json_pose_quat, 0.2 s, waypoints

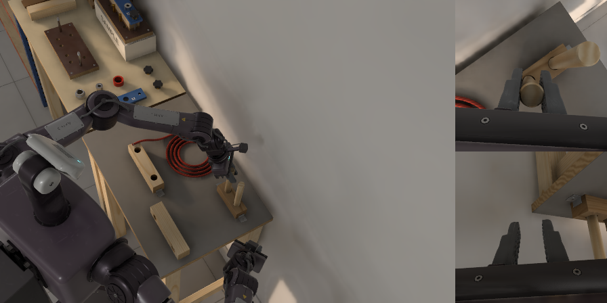R 489 -326 101, 69 14 -71, -20 98 0, 26. L 624 -122 141, 22 -38 -90, -86 -51 0, 20. Base. Camera -168 -565 1663, 47 29 -84, 64 -77 10
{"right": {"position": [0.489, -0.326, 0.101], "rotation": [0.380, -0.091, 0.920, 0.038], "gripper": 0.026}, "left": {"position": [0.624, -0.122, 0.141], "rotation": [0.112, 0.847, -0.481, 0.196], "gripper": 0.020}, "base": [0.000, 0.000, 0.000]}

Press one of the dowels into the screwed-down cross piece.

{"left": {"rotation": [0.112, 0.847, -0.481, 0.195], "gripper": 0.000}}
